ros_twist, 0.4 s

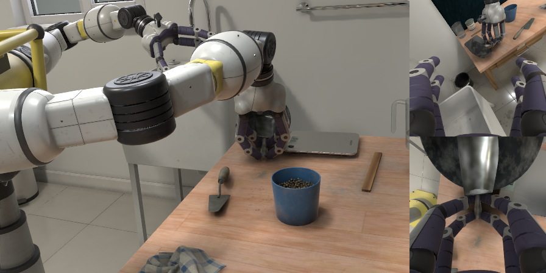R 820 67 32, 5 25 -97, 98 -18 0, 10, tips 30 -17 234, 29 18 234, -29 20 234, -29 -19 234. L 631 395 247, 66 -56 -49, -74 -55 -37, 202, tips 29 117 235, 29 -117 235, -29 -117 235, -29 117 234. Camera 654 -1218 583, -1 93 -36, 99 -3 -10

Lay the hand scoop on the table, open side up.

right_twist: {linear: {x: -0.003, y: -0.005, z: 0.007}, angular: {x: 0.00, y: 0.00, z: 0.00}}
right_gripper: {position: 0.000}
right_thumb: {thumb_x: 0.000, thumb_y: -0.017, thumb_z: 0.010}
right_index: {index_x: 0.000, index_y: 0.020, index_z: 0.012}
right_middle: {middle_x: 0.000, middle_y: 0.020, middle_z: 0.012}
right_ring: {ring_x: 0.000, ring_y: -0.022, ring_z: 0.012}
left_twist: {linear: {x: 0.000, y: 0.000, z: 0.000}, angular: {x: 0.00, y: 0.00, z: 0.00}}
left_gripper: {position: 0.202}
left_thumb: {thumb_x: 0.000, thumb_y: 0.000, thumb_z: 0.000}
left_index: {index_x: 0.000, index_y: 0.000, index_z: 0.000}
left_middle: {middle_x: 0.000, middle_y: 0.000, middle_z: 0.000}
left_ring: {ring_x: 0.000, ring_y: 0.000, ring_z: 0.000}
